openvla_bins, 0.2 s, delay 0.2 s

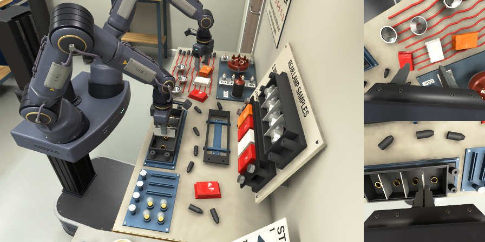R -67 35 979, -2 74 67, -15 66 -73, 1. L 97 -272 1258, -2 74 67, 62 -52 59, 68. Base. Camera 773, 2 -74 -67

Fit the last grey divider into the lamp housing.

127 130 129 128 128 128 1 128 128 128 128 128 128 157 128 128 128
